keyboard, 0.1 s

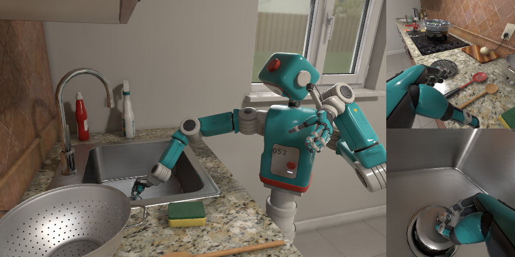R -222 574 871, -39 88 -25, -59 -3 81, 7, tips 11 20 82, 10 44 83, 4 30 41, -6 28 37, -14 27 34. L 245 195 542, -83 56 -6, -10 -4 99, 63, tips 10 8 81, 14 -69 82, 3 -70 83, -8 -70 80, -19 -69 68. Camera 612, 1 31 95, 100 -2 0

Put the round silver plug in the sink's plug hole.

R> f1 x7
